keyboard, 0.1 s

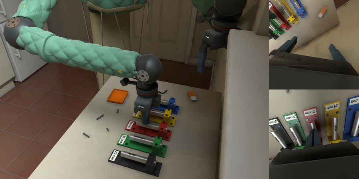R 37 554 574, 0 100 0, 33 0 94, 4. L 267 378 656, 0 100 0, 90 0 43, 110. Camera 1404, 0 59 81, 100 0 0

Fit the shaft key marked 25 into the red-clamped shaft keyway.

R> x4
